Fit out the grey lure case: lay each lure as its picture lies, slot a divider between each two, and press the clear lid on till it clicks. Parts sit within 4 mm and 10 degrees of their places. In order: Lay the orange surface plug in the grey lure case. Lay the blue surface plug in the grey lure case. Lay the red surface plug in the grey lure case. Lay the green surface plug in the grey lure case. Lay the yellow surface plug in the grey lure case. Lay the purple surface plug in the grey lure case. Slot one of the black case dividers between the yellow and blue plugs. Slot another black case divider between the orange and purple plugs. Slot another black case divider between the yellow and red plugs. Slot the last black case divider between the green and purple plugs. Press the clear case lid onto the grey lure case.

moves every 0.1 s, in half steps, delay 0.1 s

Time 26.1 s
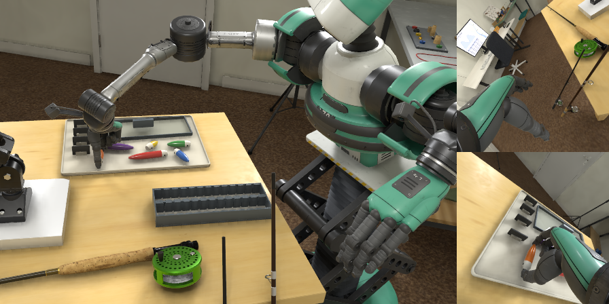C531 R431668512500600500490500600039t515511624i515586625m506544569r490540561l479540555e482598553 L564615382500600500588501548096t515512623i521394624m504394625r487393622l472396602e665590410

R500482500
R506468496500496500500m500500497r500501498l500500498
R514458486500490500500
R529448471500476500500e502456508
R544436453500462500500m500501499r500501499l500501499e506432508
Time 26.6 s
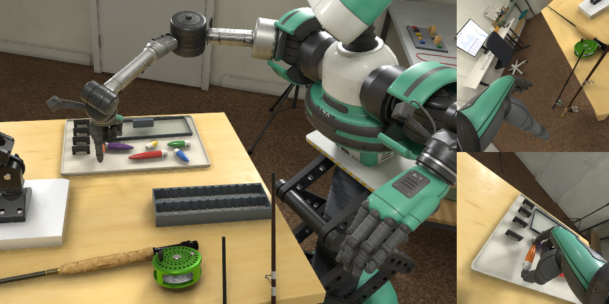C531 R434660509500600500482500598039t515511625i515586625m506544565r490541559l479540553e482593554 L564615382500600500588500548096t515512623i521394624m504394625r487393622l472396602e665590410

R560436442500450500500e506434504
R568446434500442498500e506454502
R572462430500436498500e506466502
R572478426500436500500
R572490426502436500500
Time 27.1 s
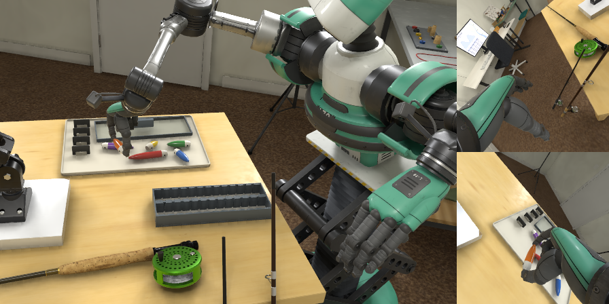C531 R452648493500600500436500577039t515511625i515586625m506545564r490542558l478541552e484581555 L564615382500600500588500548096t515512623i521394624m504394625r487393622l472396602e665590410

R572496424500434500500
R574500426500434500500
R574502428500436500500
R574506426500436498500
R574512426500436498500
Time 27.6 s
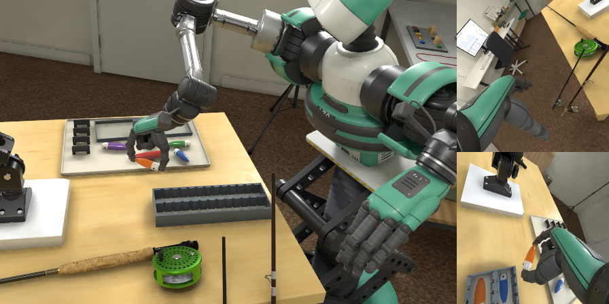C531 R471648474500600501404500528039t515511625i515586625m506545564r490542558l478541552e485578549 L564615382500600500588500548096t515512623i521394624m504394625r487393622l472396602e665590410

R570520430500438500500
R566524434498440500500
R556524446498450500500
R537518461498466500500
R521512479500482500500
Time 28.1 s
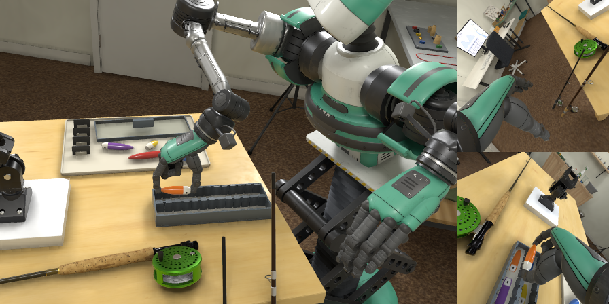C531 R486653460500600500401500484039t515511625i515586625m506545564r490542558l478541552e485580542 L564615382500600500588500548096t515512623i521394624m504394625r487393622l472396602e665590410

hold
R502500500498498498500
hold
hold
R502512508500498500500
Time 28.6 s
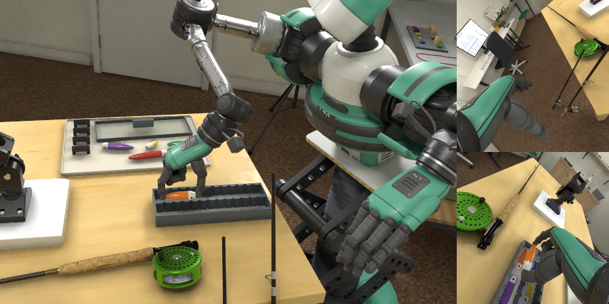C531 R488654458500600500402500478039t515511625i515586625m506545564r490542558l478541552e485580541 L564615382500600500588501548096t515512623i521394624m504394625r487393622l472396602e665590410

R506528514500496498500
R504548512e498514498
R502558506e498520490
R502552502
R502536500
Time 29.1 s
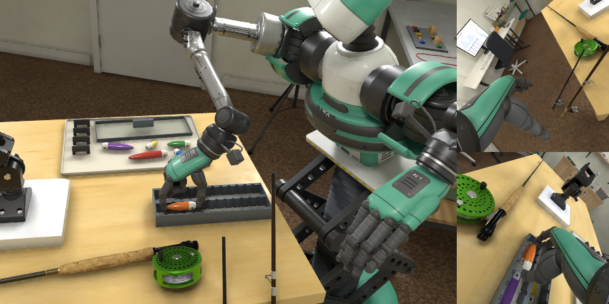C531 R489665461502600500403501477039t515511625i515586625m506545564r490542558l478541552e485583541 L564615382499600500588501548096t515512623i521394624m504394625r487393622l472396602e665590410

R500518500
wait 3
Rt500504500i500496500
Rt500501500i500499500
Rt500499500i500501500
Rt500498500i500502500
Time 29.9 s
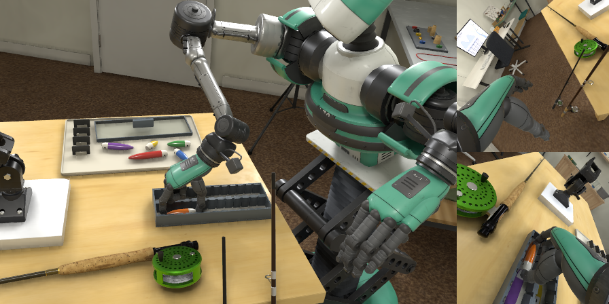C531 R489668460501600500403501477041t515510625i515587625m506545564r490542558l478541552e484586540 L564615382500600500588500548096t515512623i521394624m504394625r487393622l472396602e665590410

Rt500498500i500502500
hold
Rt500498500m500500502r500500501l500499501
Rt500498500i500499500m500499505r500500503l500498504
R500498500500500502500t500498500m500499507r500500504l500499503
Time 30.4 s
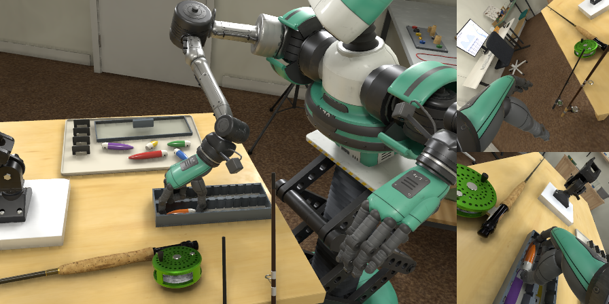C531 R489668460501600500403501477044t515508625i515589625m506545566r490542559l478540553e484586540 L564615382500600500588501548096t515512623i521394624m504394625r487393622l472396602e665590410

R502498500500500506500m500499507r500500504l500500503
R504496500498500512500r499500503l500500503
R504492500495500518500l500500502
R506488502495500524500m500500501r500500502l500500502
R508488502495500530500m500500501
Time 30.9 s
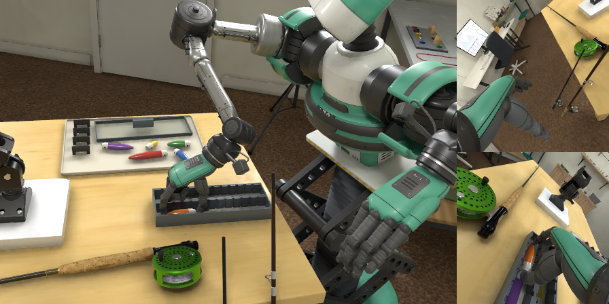C531 R489666461489599497403489477044t515507625i515588625m506544573r490541564l478540558e485585538 L564615382500600500588500548096t515512623i521394624m504394625r487393622l472396602e665590410

R510490502493500532500
R510492500493500528500r500499501
R508494502495500522500t500499500l501499501
R506496502497500516500r500499501
R504498502
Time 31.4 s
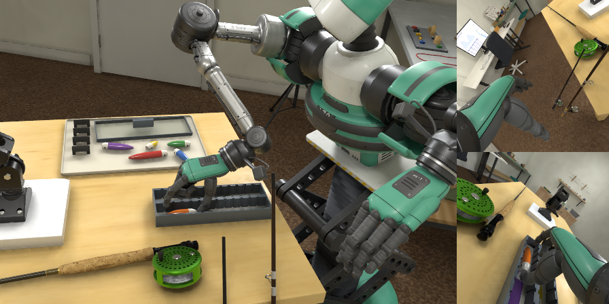C531 R490664461469595492408468478044t515506625i515588625m506543574r490541565l478540559e487585532 L564615382500600500588500548096t515512623i521394624m504394625r487393622l472396602e665590410

R502498500500500504500
hold
hold
hold
R496500498
R490500498
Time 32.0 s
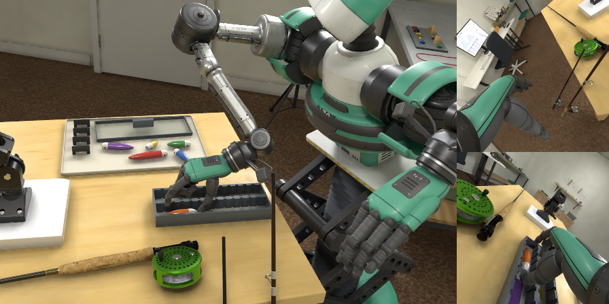C531 R490664461466594492409465478045t515506625i515588625m506543574r490540566l479539559e487585530 L564615382500600500588501548096t515512623i521394624m504394625r487393622l472396602e665590410

R484500497
R482500497
R482500497
R484500497
R490498498
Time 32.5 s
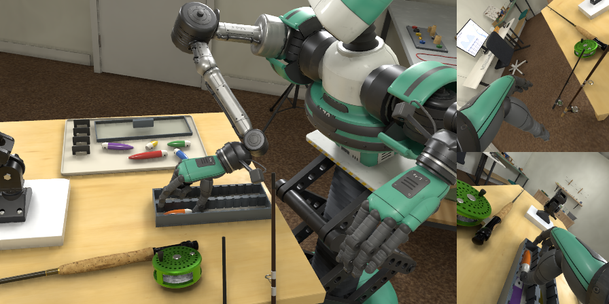C531 R487664460466594492409465478045t515506625i515588625m506543574r490540566l479539559e487585532 L564615382500600500588501548096t515512623i521394624m504394625r487393622l472396602e665590410

hold
R500492500
R504484500
R504470502
R502458502
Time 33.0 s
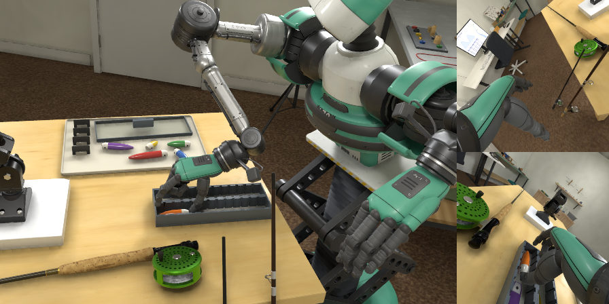C531 R486662460466594492409465478045t515506625i515588625m506543574r490540566l479539559e487583533 L564615382500600500588500548096t515512623i521394624m504394625r487393622l472396602e665590410

R502462500
R500474500
R500486500
R500494500
hold
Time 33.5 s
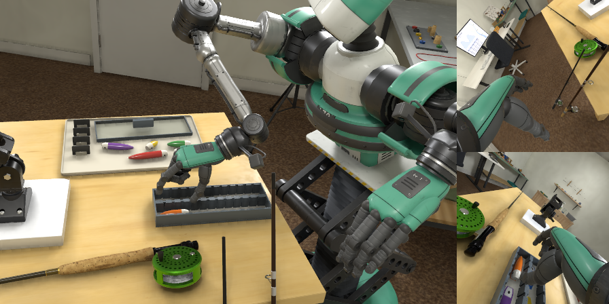C531 R486655460466594492409465478045t515506625i515588625m506543574r490540566l479539559e487579535 L564615382500600500588501548096t515512623i521394624m504394625r487393622l472396602e665590410

hold
R500498512500508498500t500497500i500503500
R499494530500516494500
R498488558500532490500
R497484582500546486500
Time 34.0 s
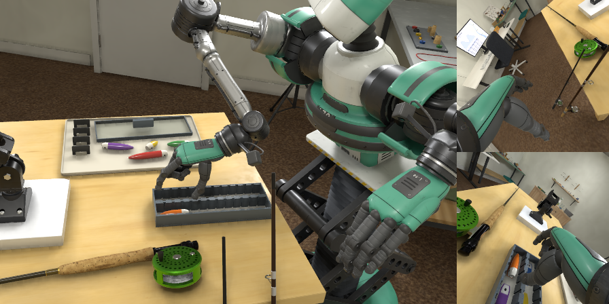C531 R486654466469595496406468489049t515503625i515590625m506543574r490540566l479539559e486579538 L564615382500600500588500548096t515512623i521394624m504394625r487393622l472396602e665590410

R497484600501554482500e494488550
R496488610499558480500e502466554
R496492614497562482500e504462562
R496496614495564482500e504482570
R496508616493562482500
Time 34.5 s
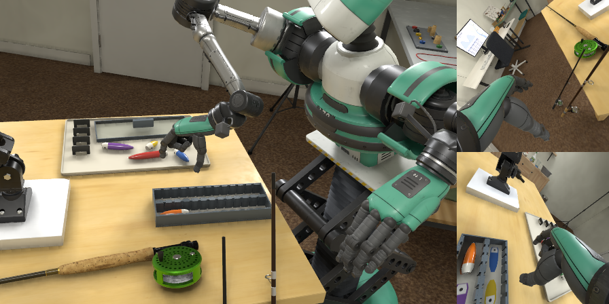C531 R485652493485599505409484538049t515503625i515591625m506544574r490540566l479539559e486574553 L564615382499600500588501548096t515512623i521394624m504394625r487393622l472396602e665590410

R494516614493560482500
R496524610493558484500
R497526598490552488500
R500522574492540492500
R499514546496526494500
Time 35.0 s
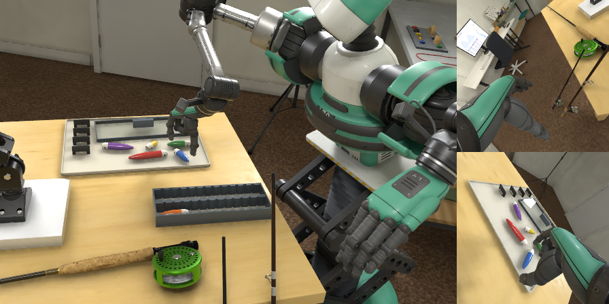C531 R484656517498600501433498574049t515503625i515591625m506544574r490540566l479539559e487580573 L564615382499600500588500548096t515512623i521394624m504394625r487393622l472396602e665590410

R499508522
hold
R500500500500500500500
hold
R500500500
R502508502
